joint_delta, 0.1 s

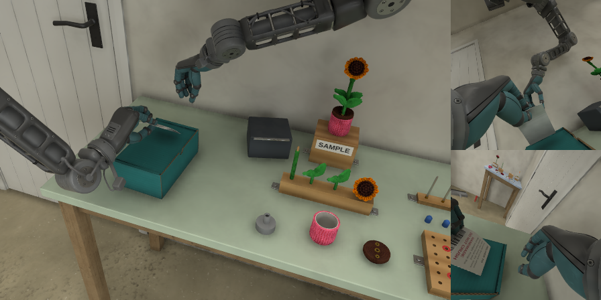R joints 26 39 -87 109 -9 -49 67, 332 -34 947, 4 5 -100, 85 52 6, 18, tips 15 31 125, 21 64 126, 4 63 126, -13 62 122. L joints 14 37 -106 72 -124 -81 159, 225 78 940, 59 -70 -40, -31 26 -91, 0, tips 14 -38 124, 18 -48 125, 4 -49 123, -12 -48 120. Torso joints 630. Base. Camera -549 151 1452, 75 -26 -61, -29 -96 5

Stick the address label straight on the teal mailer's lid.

R465452496467453484516512t500494500i500505500m500506500r500507500 L499485494463491489517500t502487495i502510496m500505497 B500500500
